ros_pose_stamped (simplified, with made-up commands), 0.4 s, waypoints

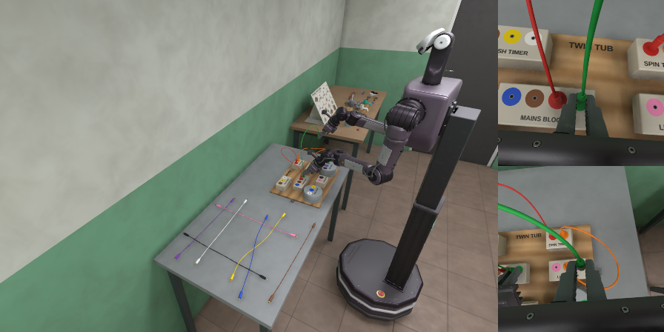R 578 -59 248, 53 11 -84, 20 -98 0, 11. L 556 133 69, 60 12 -79, 20 -98 0, 11. Base. Camera -174 1402 1095, 58 -60 -56, -74 -67 -4
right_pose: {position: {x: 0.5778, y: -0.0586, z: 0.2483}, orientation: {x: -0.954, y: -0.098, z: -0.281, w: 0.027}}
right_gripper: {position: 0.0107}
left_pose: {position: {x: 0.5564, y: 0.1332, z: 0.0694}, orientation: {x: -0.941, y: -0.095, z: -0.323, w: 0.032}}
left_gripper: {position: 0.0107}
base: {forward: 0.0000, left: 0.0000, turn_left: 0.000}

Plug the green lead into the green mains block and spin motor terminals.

right_pose: {position: {x: 0.5777, y: -0.0586, z: 0.2486}, orientation: {x: -0.954, y: -0.098, z: -0.281, w: 0.027}}
right_gripper: {position: 0.0058}
left_pose: {position: {x: 0.5548, y: 0.1330, z: 0.0539}, orientation: {x: -0.943, y: -0.095, z: -0.318, w: 0.033}}
left_gripper: {position: 0.0060}
base: {forward: 0.0000, left: 0.0002, turn_left: 0.000}
